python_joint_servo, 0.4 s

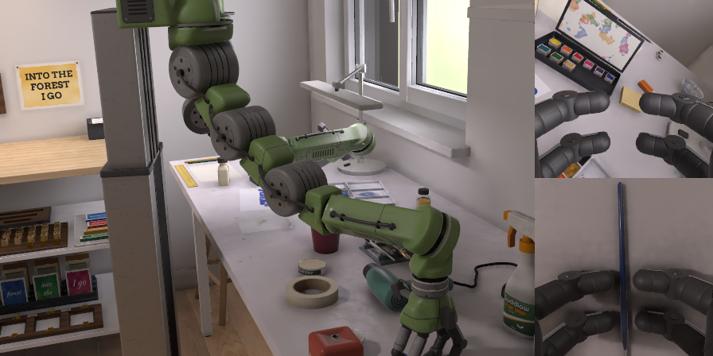R joints 49 43 3 47 142 114 64, 451 -629 -3, 0 0 -100, 88 48 0, 13, tips 18 -14 130, 18 15 130, -18 16 130, -18 -15 130. L joints 7 -14 55 54 58 136 -19, 390 465 120, -37 87 -34, 72 50 49, 21, tips 18 18 130, 18 -18 131, -18 -18 131, -18 18 131. Torso joints 644. Base. Camera 170 -1657 649, 2 96 -27, 100 -4 -5
right.servo_j([0.861, 0.758, 0.053, 0.815, 2.483, 1.994, 1.119])
right.gripper.move(0.013)
right.move_thumb(0.018, -0.014, 0.130)
right.move_index(0.018, 0.015, 0.130)
right.move_middle(-0.018, 0.016, 0.130)
right.move_ring(-0.018, -0.015, 0.130)
left.servo_j([0.127, -0.241, 0.964, 0.936, 1.015, 2.370, -0.332])
left.gripper.move(0.021)
left.move_thumb(0.018, 0.018, 0.130)
left.move_index(0.018, -0.018, 0.131)
left.move_middle(-0.018, -0.018, 0.131)
left.move_ring(-0.018, 0.018, 0.131)
torso.move(0.644)
base.move(0.000, 0.000, 0.000)

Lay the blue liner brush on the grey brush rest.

right.servo_j([0.861, 0.760, 0.049, 0.811, 2.487, 1.987, 1.123])
right.gripper.move(0.003)
right.move_thumb(0.018, -0.010, 0.131)
right.move_index(0.018, 0.007, 0.131)
right.move_middle(-0.018, 0.009, 0.131)
right.move_ring(-0.018, -0.008, 0.131)
left.servo_j([0.126, -0.241, 0.964, 0.935, 1.014, 2.372, -0.334])
left.move_thumb(0.018, 0.019, 0.131)
left.move_index(0.018, -0.019, 0.131)
left.move_middle(-0.018, -0.019, 0.131)
